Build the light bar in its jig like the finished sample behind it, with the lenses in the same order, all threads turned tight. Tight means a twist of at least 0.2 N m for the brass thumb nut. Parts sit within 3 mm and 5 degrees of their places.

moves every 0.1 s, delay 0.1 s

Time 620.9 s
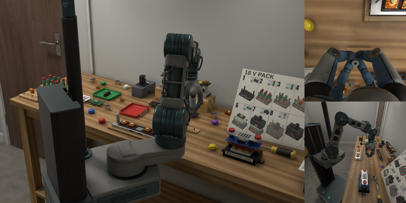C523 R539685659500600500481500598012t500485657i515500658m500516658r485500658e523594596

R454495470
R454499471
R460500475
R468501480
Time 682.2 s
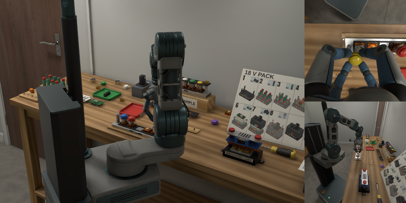C523 R505687645501600500480501598030t500476657i525500657m500525657r476500657e514588581

R495513502501501501500
R499508500
R500504500500500500500
R500502500
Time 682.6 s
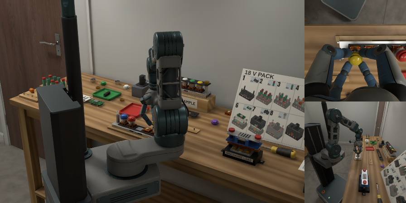C523 R503692646500600500481500598030t500476657i525500657m500525657r476500657e513589585

hold
hold
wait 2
R501501500
R501503500
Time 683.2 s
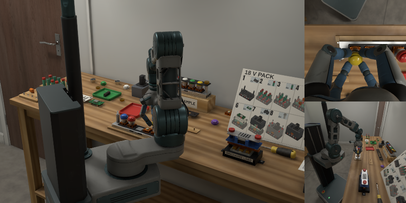C523 R503693646500600500481500598030t500476657i525500657m500525657r476500657e513589586

R501505500
R500505500
R500505500
R500505500
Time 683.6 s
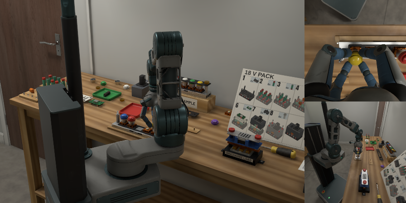C523 R503695646500600500481500598030t500476657i525500657m500525657r476500657e513589587

R500504500
hold
hold
Rt500505498i491500496m500491496r510500495
R500501500t500501500i497500499m500497499r503500499
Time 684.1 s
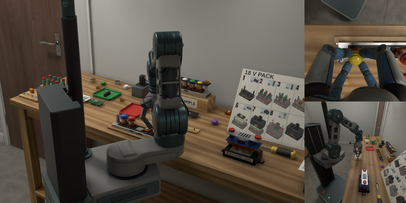C523 R503696646500600500481500598030t500476657i525500657m500525657r476500657e513590588

Rt500499500i501500500m500501500r499500500
Rt500497500i503500500m500503500r497500500
Rt500496500i504500500m500504500r496500500
hold
Rr497500500
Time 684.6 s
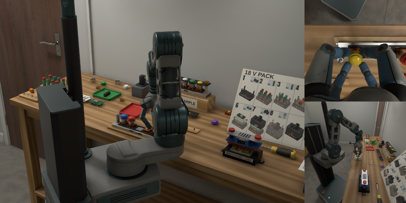C523 R503696646500600500481500598040t500471657i530500657m500530657r471500657e513590588

Rt500499500r498500500
Rt500499500i501500500m500501500r498500500
Rt500499500
hold
Rt500499500
hold
R500498500
R500492500
R501484499500501500500t500493500i508500500m500508500r493500500
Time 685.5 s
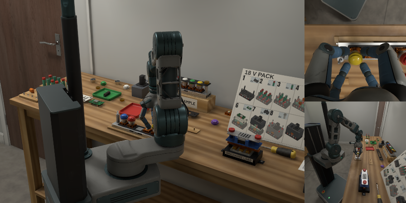C523 R503696646500600500481500598042t500469657i530500657m500530657r469500657e513590588

R504476498500502500500t500491500i509500500m500509500r491500500
R510471496500504500500
R523472492500506500500
R537477488500507500500
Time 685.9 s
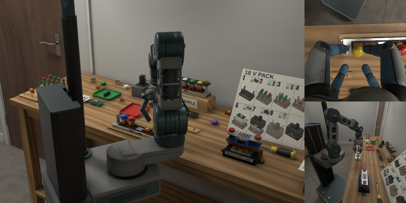C523 R508684644500600500487500599059t500460657i539500657m500539657r461500658e515588579

R545485485500508500500
R547492483499508500500
R548496483499508500500
R547498484500508499500
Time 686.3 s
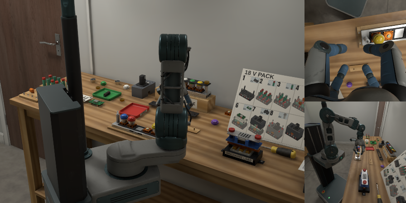C523 R525679638499600500497500600060t500460657i539500657m500539657r460500658e517588572

R541499486500507499500
R533499488500506499500
R524500492500504500500
R516500495500503500500
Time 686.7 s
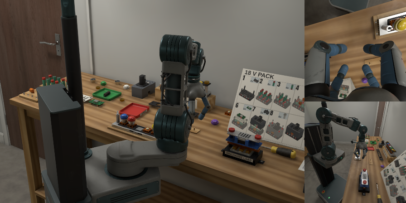C523 R542679632500600500506500600060t500460657i539500657m500539657r460500658e519588569

R508500498
hold
hold
hold
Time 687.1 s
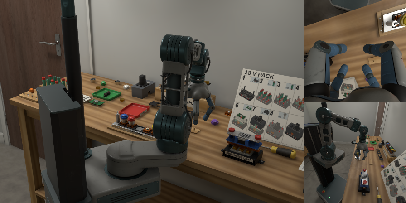C523 R545679632500600500508500600060t500460657i539500657m500539657r460500658e520588569

B501500504
B504500515
R500500500 B507500529
R500500501 B510500543
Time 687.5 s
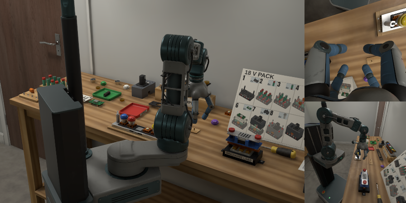C523 R543679636500600500504500600060t500460657i539500657m500539657r460500658e521588572

R499500501 B513501554
B515501563
B516501568
B517501570
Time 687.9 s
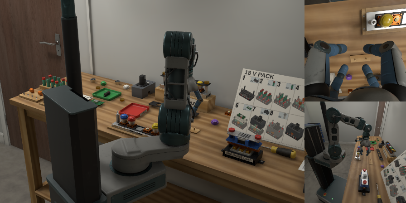C523 R533679651500600500488500599060t500460657i539500657m500539657r460500658e522588582

B517501570
B516501568
B515501562
B513501553
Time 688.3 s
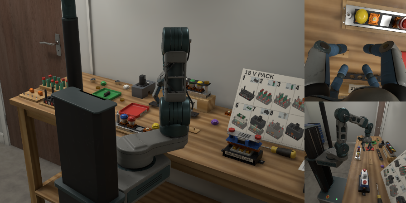C523 R516679668500600500467500594060t500460657i539500657m500539657r460500658e520588598

B510501541
B507501528
B504500514
R501500499
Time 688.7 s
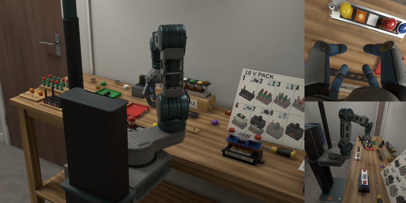C523 R506679675500600500456500590060t500460657i539500657m500539657r460500658e517588609

hold
hold
hold
R508500500500501500500
